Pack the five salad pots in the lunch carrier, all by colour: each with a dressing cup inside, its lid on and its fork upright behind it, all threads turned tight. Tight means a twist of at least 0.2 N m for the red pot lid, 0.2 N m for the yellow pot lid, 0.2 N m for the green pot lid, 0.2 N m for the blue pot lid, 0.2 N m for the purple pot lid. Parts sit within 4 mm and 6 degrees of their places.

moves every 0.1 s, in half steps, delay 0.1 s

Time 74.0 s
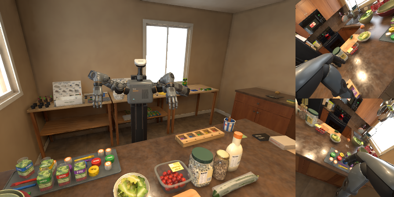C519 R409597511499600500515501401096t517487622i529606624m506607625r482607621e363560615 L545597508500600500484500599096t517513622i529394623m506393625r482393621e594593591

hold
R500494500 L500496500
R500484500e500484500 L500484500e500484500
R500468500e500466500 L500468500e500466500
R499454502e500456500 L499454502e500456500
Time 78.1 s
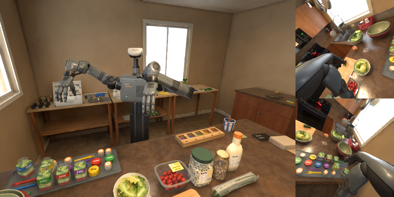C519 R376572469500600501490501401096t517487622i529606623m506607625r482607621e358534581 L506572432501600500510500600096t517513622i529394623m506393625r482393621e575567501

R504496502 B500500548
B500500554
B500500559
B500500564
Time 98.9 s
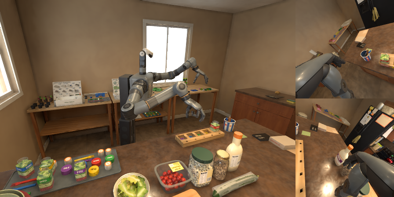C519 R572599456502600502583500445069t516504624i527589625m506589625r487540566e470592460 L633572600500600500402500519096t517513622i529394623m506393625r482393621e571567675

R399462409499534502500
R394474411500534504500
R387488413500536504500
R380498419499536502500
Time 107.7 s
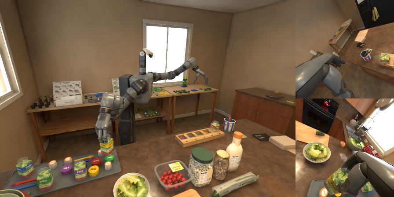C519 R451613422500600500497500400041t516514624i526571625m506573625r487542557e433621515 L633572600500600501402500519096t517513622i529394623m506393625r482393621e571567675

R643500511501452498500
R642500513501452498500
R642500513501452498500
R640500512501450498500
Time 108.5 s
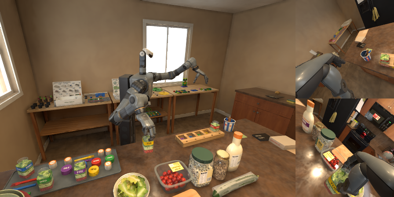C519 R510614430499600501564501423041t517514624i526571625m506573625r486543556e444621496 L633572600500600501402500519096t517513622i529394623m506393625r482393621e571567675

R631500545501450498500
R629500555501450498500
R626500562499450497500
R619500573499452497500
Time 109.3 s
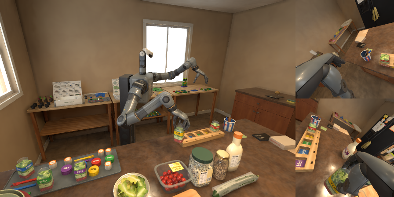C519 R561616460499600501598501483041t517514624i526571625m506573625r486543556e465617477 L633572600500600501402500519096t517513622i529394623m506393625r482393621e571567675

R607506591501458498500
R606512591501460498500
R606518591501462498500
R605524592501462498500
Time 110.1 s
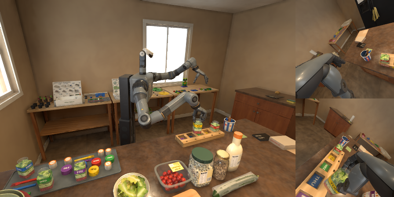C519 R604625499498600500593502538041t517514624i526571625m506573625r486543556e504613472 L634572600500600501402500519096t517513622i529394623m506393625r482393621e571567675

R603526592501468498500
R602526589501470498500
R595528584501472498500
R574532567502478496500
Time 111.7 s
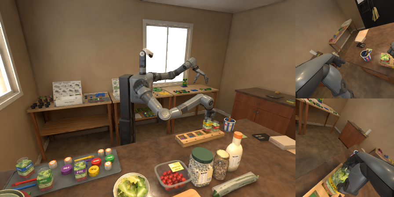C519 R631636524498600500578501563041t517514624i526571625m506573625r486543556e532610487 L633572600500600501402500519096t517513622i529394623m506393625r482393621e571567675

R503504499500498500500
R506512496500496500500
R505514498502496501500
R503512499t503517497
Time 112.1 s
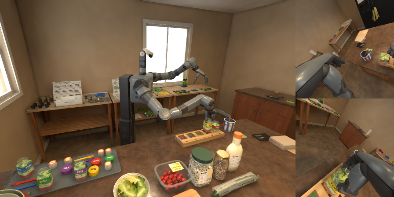C519 R632638524498600501576501564041t517514624i526571625m506573625r486543556e532610488 L634572600500600501402500519096t517513622i529394623m506393625r482393621e571567675

R501516498
R498524499
R498526499
R500526500
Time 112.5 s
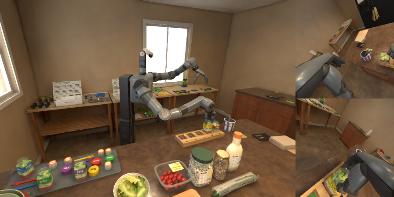C519 R632642523498600501576501565041t518514624i526571625m506572625r486543556e532611488 L634572600500600501402500519096t517513622i529394623m506393625r482393621e571567675

R500524500
R499520502
hold
Rt500517498
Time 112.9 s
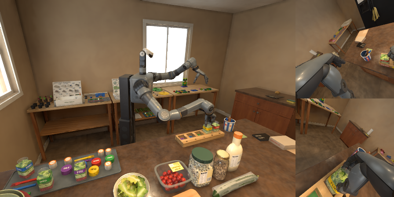C519 R633647524498600501576501565041t518514624i526571625m506572625r486543556e531612489 L634572600500600501402500519096t517513622i529394623m506393625r482393621e571567675

R498498499
hold
hold
R500498500
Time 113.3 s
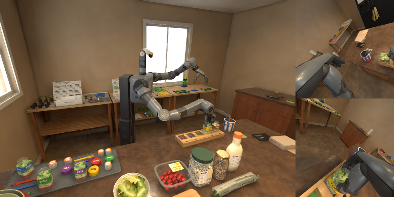C519 R632647523498600501576501565041t517514624i526571625m506572625r486543556e531612489 L634572600500600501402500519096t517513622i529394623m506393625r482393621e571567675

Rt501509499i500495499m500496499
Rt501500500i500499500m500499500
R500494500t500499500i500501500m500501500
R500490500t500499500i500502500m500502500
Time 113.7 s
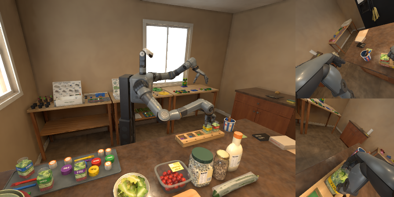C519 R633647523498600501576501565043t517513624i526572625m506573625r486543556e531612489 L634572600500600501402500519096t517513622i529394623m506393625r482393621e571567675

R495472496t500499500i500503500m500503500
R489446491499504502500t500498500i500503500m500503500
R469432475499510502500t500493500i501512500m500509500r500499504
R445438454500518500500t500489500i501516500m500514500r500497506
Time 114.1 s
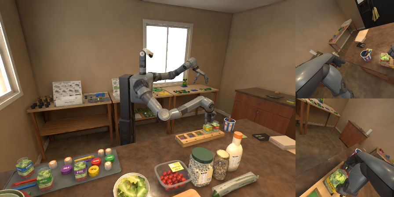C519 R631639522498600501577501563048t517511624i526575625m506576625r486543556e531611488 L634572601500600501402500519096t517513622i529394623m506393625r482393621e571567675

R421452433500526500500t500493500i501512500r500498507
R408458419500528500500t500498499m500506499r500499506
R402460412500530500500r500500505
R402462412499530502500t500501500
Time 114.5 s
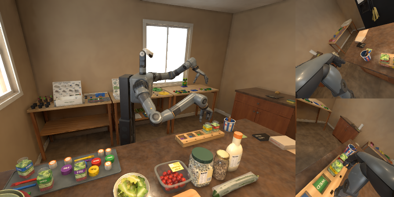C519 R615628507499600501588500548069t517504624i527589625m506589625r487540564e517612477 L633572600500600500402500519096t517513622i529394623m506393625r482393621e571567675

R401462414501532503500e402502471
R399462414501532503500e402502480
R399462414499534502500e404500487
R400462412499536502500e410498493
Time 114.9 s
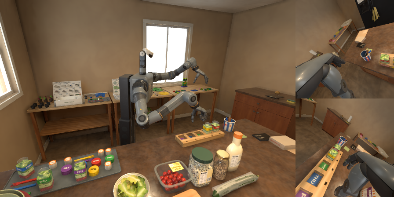C519 R594620489499600502597500526068t517504624i527589625m506589624r487540566e496613470 L634572600500600500402500519096t517513622i529394623m506393625r482393621e571567675

R400462412501536503500e415500502
R400462412501538503500e423502509
R400462412499540502500e432504513
R401462414499540502500
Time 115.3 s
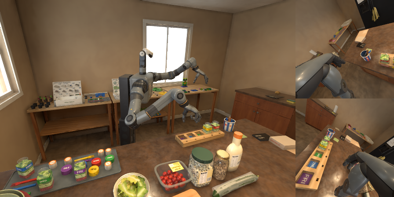C519 R573611470500600502600500499068t517504624i527589625m506589624r487540567e477613470 L633572600500600500402500519096t517513622i529394623m506393625r482393621e571567675

R399462414499542502500
R397462413501544503500
R397464415501544503500e453494513
R392464419501546503500e440480510
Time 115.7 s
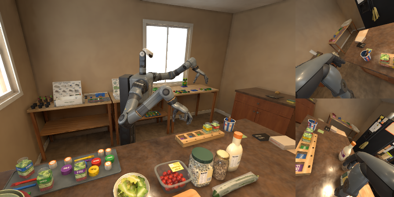C519 R552603452501600502595500468068t517504624i527589625m506589624r487540567e465614474 L633572600500600501402500519096t517513622i529394623m506393625r482393621e571567675

R386468425499548502500e423470514
R381478432499548502500e424476523
R375490440499548502500e422482537
R372502448499548502500e424488549
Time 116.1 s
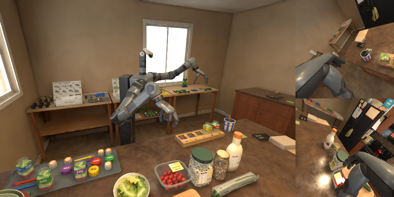C519 R528597436501600501579500438068t517504624i527589625m506589624r487540567e451610477 L633572600500600501402500519096t517513622i529394623m506393625r482393621e571567675

R371512456500548500500e436504560
R371524462500548500500
R369532466501548503500
R368534468501548503500
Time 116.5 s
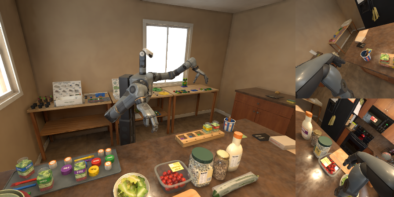C519 R501599427502600501553500415068t517504624i527589625m506589624r487540567e438611489 L633572600500600501402500519096t517513622i529394623m506393625r482393621e571567675

R369536470501548503500
R368536470499546502500
R369536470500544500500
R369536470502544501500
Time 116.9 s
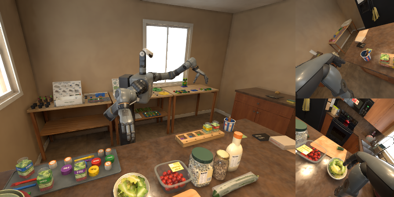C519 R473606420501600500521500402068t517504624i527589625m506589624r487540567e432614502 L633572600500600501402500519096t517513622i529394623m506393625r482393621e571567675

R369536470501542503500
R370536469499540502500
R372536469499540502500e498506514
R371536471499538502500e500502504
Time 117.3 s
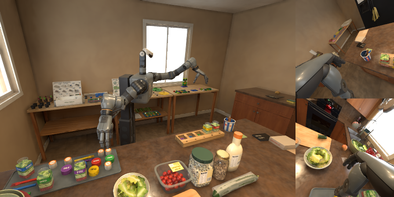C519 R442614412501600500486500401068t517504624i527589625m506589624r487540567e429616510 L633572600500600501402500519096t517513622i529394623m506393625r482393621e571567675

R371536471500536500500
R370536469500536500500
R370536469499536502500
R370536469501534503500
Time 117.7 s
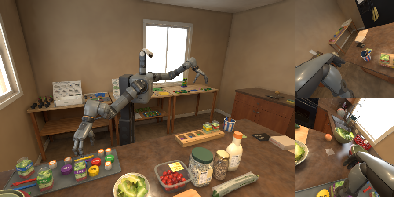C519 R418620406502600500464501407068t517504624i527589625m506589624r487540567e428615509 L633572600500600500402500519096t517513622i529394623m506393625r482393621e571567675

R369536470501532503500
R372534469499530502500
R374536470499530502500
R374536470499530502500
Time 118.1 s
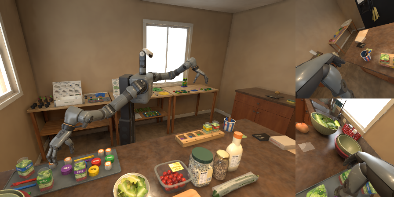C519 R391627399501600501443501418068t517504624i527589625m506589624r487540567e427609503 L633572600500600500402500519096t517513622i529394623m506393625r482393621e571567675

R390536474499526502500
R418536479499520502500
R449530488498512504500
R479514494
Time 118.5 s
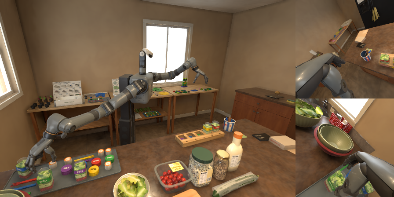C519 R369635394501600501430501429068t517504624i527589625m506589624r487540567e427599491 L633572600500600501402500519096t517513622i529394623m506393625r482393621e571567675

R496504498499502502500
hold
hold
hold
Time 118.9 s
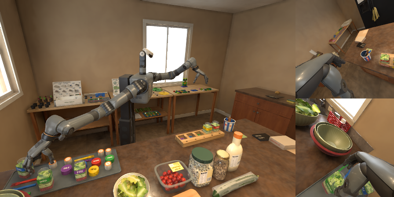C519 R368635394500600500429500430068t517504624i527589625m506589624r487540567e428599490 L634572601500600501402500519096t517513622i529394623m506393625r482393621e571567675

hold
R499502497
R499502497
hold
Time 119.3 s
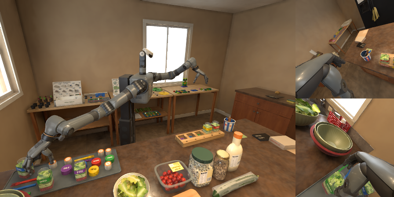C519 R368636393500600500429500429068t517504624i527589625m506589624r487540567e428599490 L633572600500600501402500519096t517513622i529394623m506393625r482393621e571567675

hold
R497516501t500502500m500497500
R496534505t500504500i500497499m500495500
R496540505m500495500
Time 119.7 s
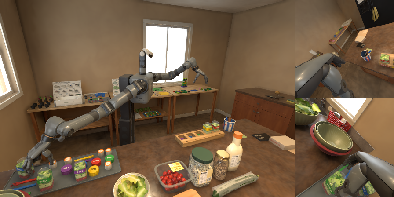C519 R368638393500600500429500429067t517505624i527589625m506587624r487540567e428599489 L633572600500600501402500519096t517513622i529394623m506393625r482393621e571567675

R499536502t499504500i500496500
R500526500t500502500i500499500m500499500
R500518500t500507500i500496500m500497500r500500499
Rt500501500i500499500m500499500r500499500
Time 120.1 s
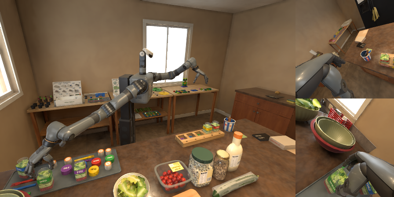C519 R367645394500600500429500429059t517509624i527585625m506584624r487540567e429601489 L633572600500600501402500519096t517513622i529394623m506393625r482393621e571567675

Rt500506500i500496500m500496500r500500499
Rt500499500i500499500m500501500r500500501
hold
Ri500501500
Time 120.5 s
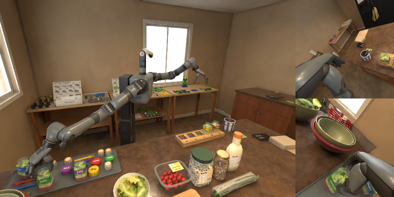C519 R367645394500600500429500429053t517513624i527582625m506582624r487540566e430601489 L633572600500600501402500519096t517513622i529394623m506393625r482393621e571567675

hold
hold
R499498502
hold
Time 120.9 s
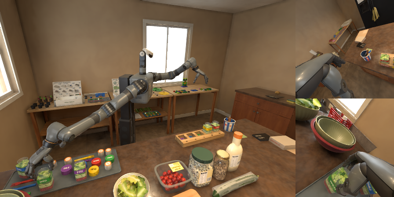C519 R367645394500600500429500429055t517511624i527583625m506583624r487540567e430601489 L633572600500600501402500519096t517513622i529394623m506393625r482393621e571567675

hold
hold
Rt500505500i500495500m500495500
hold
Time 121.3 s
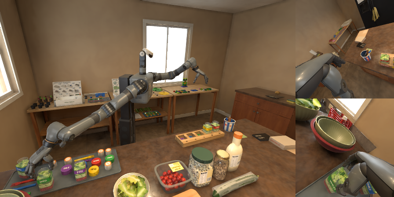C519 R367645394500600500429500429054t517512624i527582625m506582624r487540567e429601490 L633572600500600501402500519096t517513622i529394623m506393625r482393621e571567675

Rt500505500i500495500m500495500
Rt500499500i500495500m500495500
Ri500495500m500495500
Ri500495500m500495500
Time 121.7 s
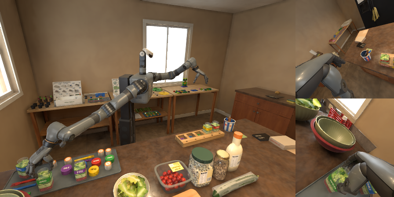C519 R367645394500600500429500429046t517514624i526576625m506576625r487540567e429601490 L633572600500600501402500519096t517513622i529394623m506393625r482393621e571567675

Ri500495500m500495500
Rt500504500i500499500m500499500
Rt500511499i500498499m500498499r500500498
Rt501518498i500496499m500496498r500500497
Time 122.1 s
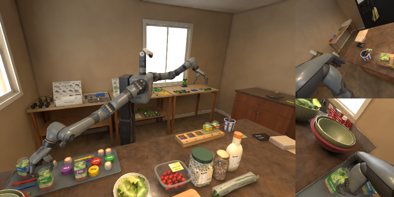C519 R367645394500600500429500429044t517513624i526573625m506573625r487540567e429601489 L633572600500600501402500519096t517513622i529394623m506393625r482393621e571567675

R502484501t501517497i500493499m500494498
R506456502500498500500t501517498i499491499m500491498r500500497
R523424507500490500500m500490498r500500497
R549400513498478499500i499490498r500500497
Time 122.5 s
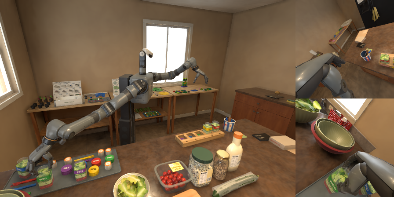C519 R369637394500600500431500427041t516516624i526573625m506574625r487540563e427601492 L633571600500600501402500519096t517513622i529394623m506393625r482393621e571567675

R570390518498470499500t502516497r500500497
R584392521500468500500
R597414522500468500500t502517497i499492498r500501497
R608444522501466498500
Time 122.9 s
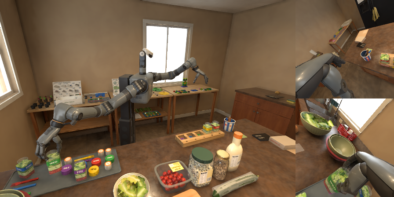C519 R387616399499600499449499414041t517515624i526573625m506573625r487541559e424603500 L633572601500600501402500519096t517513622i529394623m506393625r482393621e571567675

R619470525501466498500e502524533
R629486529501464498500m500492498r500501498
R634496531501462498500
R636498532501460498500
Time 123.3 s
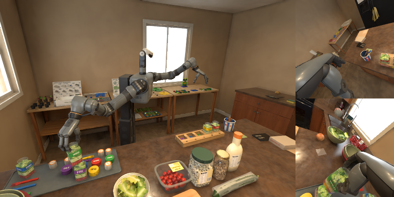C519 R413613405500600499473499404041t517515624i526573624m506573625r487542557e425609507 L633572600500600501402500519096t517513622i529394623m506393625r482393621e571567675

R637498530503458499500
R635500529503458499500
R635502529501456498500
R637502530501454498500
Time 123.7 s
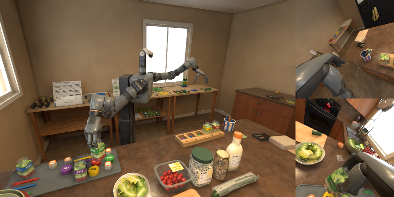C519 R438613411499600500499500400041t517515624i526573624m506573625r487542556e428613510 L633572600500600501402500519096t517513622i529394623m506393625r482393621e571567675

R637500530501452498500
R637498530501452498500
R637500530501452498500
R635500529501450498500
